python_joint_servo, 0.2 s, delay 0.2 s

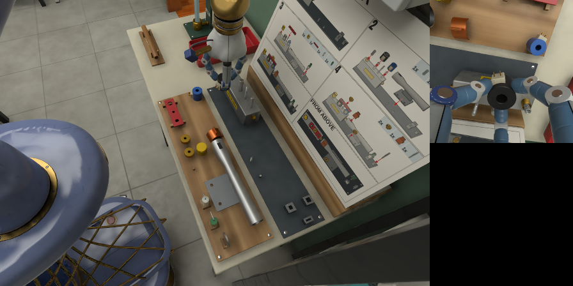R joints 8 39 17 91 -13 52 -45, 567 33 112, -1 0 -100, 53 85 0, 29, tips 0 -21 147, 19 11 146, -21 12 146. Torso joints 542. Base. Camera 278 -332 593, 29 40 -87, 82 -57 2
arm.servo_j([0.146, 0.678, 0.297, 1.591, -0.229, 0.914, -0.787])
arm.gripper.move(0.029)
arm.move_thumb(0.000, -0.021, 0.147)
arm.move_index(0.019, 0.011, 0.146)
arm.move_middle(-0.021, 0.012, 0.146)
torso.move(0.542)
base.move(0.000, 0.000, 0.000)

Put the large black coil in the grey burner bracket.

arm.servo_j([0.086, 0.767, 0.203, 1.332, -0.161, 1.058, -0.497])
arm.gripper.move(0.014)
arm.move_thumb(0.000, -0.010, 0.142)
arm.move_index(0.007, 0.004, 0.140)
arm.move_middle(-0.009, 0.004, 0.140)
